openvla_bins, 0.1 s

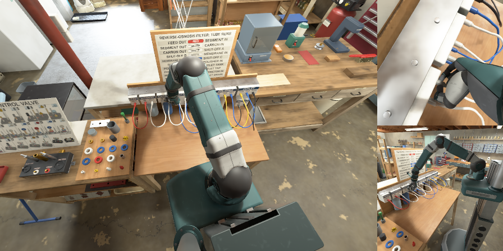R -142 -161 1020, -67 15 73, 73 34 59, 2, tips 14 34 106, 18 59 108, 7 44 63. Base. Head -18 58. Camera 980, 0 -53 -85

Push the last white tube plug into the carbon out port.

129 129 127 128 128 128 30 128 124 127 127 134 128 128 128 130 128 128 128 128 128
